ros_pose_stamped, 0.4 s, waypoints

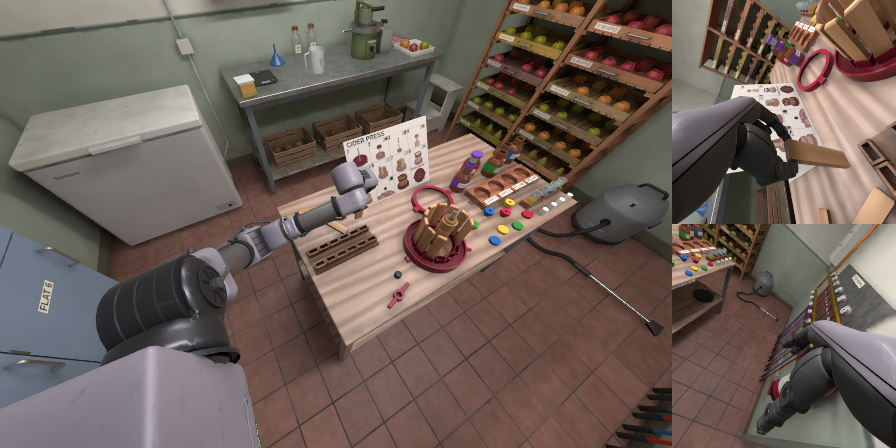R 423 -451 501, 0 0 -100, 100 0 0, 96, tips 15 -12 123, 26 105 124, 5 106 125, -16 106 122, -40 102 103. L 510 547 194, 0 39 -92, -98 -17 -7, 15, tips 14 -24 124, 22 -65 125, 5 -44 68, -12 -41 60, -27 -39 54. Base. Head 65 54. Camera 190 66 789, 24 53 -81, 91 -42 0
right_pose: {position: {x: 0.4232, y: -0.4510, z: 0.5011}, orientation: {x: 0.707, y: 0.707, z: -0.001, w: 0.000}}
right_gripper: {position: 0.0960}
right_thumb: {thumb_x: 0.0150, thumb_y: -0.0121, thumb_z: 0.1231}
right_index: {index_x: 0.0259, index_y: 0.1054, index_z: 0.1244}
right_middle: {middle_x: 0.0050, middle_y: 0.1063, middle_z: 0.1253}
right_ring: {ring_x: -0.0161, ring_y: 0.1062, ring_z: 0.1217}
right_little: {little_x: -0.0397, little_y: 0.1020, little_z: 0.1032}
left_pose: {position: {x: 0.5103, y: 0.5475, z: 0.1942}, orientation: {x: -0.756, y: 0.624, z: 0.126, w: 0.153}}
left_gripper: {position: 0.0150}
left_thumb: {thumb_x: 0.0145, thumb_y: -0.0243, thumb_z: 0.1243}
left_index: {index_x: 0.0221, index_y: -0.0649, index_z: 0.1251}
left_middle: {middle_x: 0.0050, middle_y: -0.0438, middle_z: 0.0677}
left_ring: {ring_x: -0.0115, ring_y: -0.0410, ring_z: 0.0601}
left_little: {little_x: -0.0274, little_y: -0.0387, little_z: 0.0542}
base: {forward: 0.0000, left: 0.0000, turn_left: 0.000}
head: {pan: 1.142, tilt: 0.946}

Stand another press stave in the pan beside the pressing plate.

right_pose: {position: {x: 0.4233, y: -0.4511, z: 0.5013}, orientation: {x: 0.707, y: 0.707, z: 0.000, w: 0.000}}
left_pose: {position: {x: 0.5573, y: 0.4144, z: 0.2164}, orientation: {x: -0.715, y: 0.673, z: 0.108, w: 0.152}}
left_gripper: {position: 0.0004}
left_thumb: {thumb_x: 0.0154, thumb_y: -0.0293, thumb_z: 0.1234}
left_index: {index_x: 0.0221, index_y: -0.0602, index_z: 0.1238}
left_middle: {middle_x: 0.0050, middle_y: -0.0437, middle_z: 0.0683}
left_ring: {ring_x: -0.0115, ring_y: -0.0410, ring_z: 0.0600}
left_little: {little_x: -0.0273, little_y: -0.0387, little_z: 0.0540}
